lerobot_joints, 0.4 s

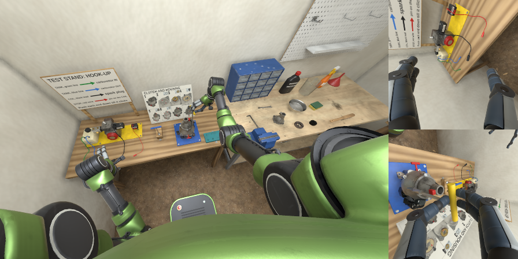R joints 5 38 61 14 -102 -100, 669 -131 1143, -11 80 -59, -8 58 81, 10, tips 0 -15 145, 12 12 147, -12 12 146. L joints 26 -15 134 0 -109 0, 425 385 1148, 69 33 -65, -58 -28 -76, 126, tips 0 75 145, 12 -74 147, -12 -74 147. Torso joints 842. Base. Head -12 58. Camera 101 -14 1834, 52 -11 -85, -21 -98 0
{"right_j1.pos": 4.6, "right_j2.pos": 38.4, "right_j3.pos": 61.1, "right_j4.pos": 14.2, "right_j5.pos": -101.8, "right_j6.pos": -99.7, "right_grip.pos": 8, "right_thumb_x.pos": 0.0, "right_thumb_y.pos": -14.6, "right_thumb_z.pos": 144.7, "right_index_x.pos": 11.5, "right_index_y.pos": 12.1, "right_index_z.pos": 146.6, "right_middle_x.pos": -11.5, "right_middle_y.pos": 12.2, "right_middle_z.pos": 146.4, "left_j1.pos": 25.6, "left_j2.pos": -15.3, "left_j3.pos": 134.5, "left_j4.pos": 0.1, "left_j5.pos": -109.3, "left_j6.pos": 0.0, "left_grip.pos": 100, "left_thumb_x.pos": 0.0, "left_thumb_y.pos": 75.2, "left_thumb_z.pos": 145.4, "left_index_x.pos": 11.5, "left_index_y.pos": -74.1, "left_index_z.pos": 146.5, "left_middle_x.pos": -11.5, "left_middle_y.pos": -74.1, "left_middle_z.pos": 146.5, "t1.pos": 842.3, "forward.pos": 0.0, "left.pos": 0.0, "turn_left.pos": 0.0, "pan.pos": -11.9, "tilt.pos": 58.1}

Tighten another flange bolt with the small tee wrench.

{"right_j1.pos": 4.5, "right_j2.pos": 32.0, "right_j3.pos": 72.0, "right_j4.pos": 14.5, "right_j5.pos": -103.1, "right_j6.pos": -85.8, "right_grip.pos": 0, "right_thumb_x.pos": 0.0, "right_thumb_y.pos": 10.8, "right_thumb_z.pos": 130.2, "right_index_x.pos": 11.5, "right_index_y.pos": -8.3, "right_index_z.pos": 136.1, "right_middle_x.pos": -11.5, "right_middle_y.pos": -7.7, "right_middle_z.pos": 135.8, "left_j1.pos": 25.7, "left_j2.pos": -15.4, "left_j3.pos": 134.6, "left_j4.pos": 0.1, "left_j5.pos": -109.3, "left_j6.pos": -0.1, "left_grip.pos": 100, "left_thumb_x.pos": 0.0, "left_thumb_y.pos": 75.2, "left_thumb_z.pos": 145.4, "left_index_x.pos": 11.5, "left_index_y.pos": -74.1, "left_index_z.pos": 146.5, "left_middle_x.pos": -11.5, "left_middle_y.pos": -74.1, "left_middle_z.pos": 146.5, "t1.pos": 842.3, "forward.pos": 0.0, "left.pos": 0.1, "turn_left.pos": 0.0, "pan.pos": -11.9, "tilt.pos": 58.1}
